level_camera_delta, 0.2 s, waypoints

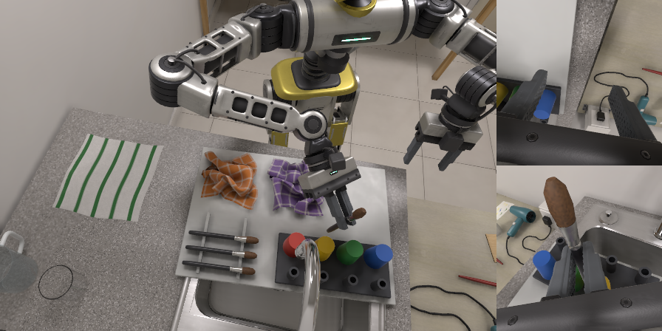R 218 628 200, 38 46 -80, -89 -6 -46, 10. L 440 659 358, -6 97 -26, 98 0 -20, 72. Base. Camera 1011, 3 89 46, 100 -3 0

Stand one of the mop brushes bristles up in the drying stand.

R525501479497501497497 L500500500 B500500500
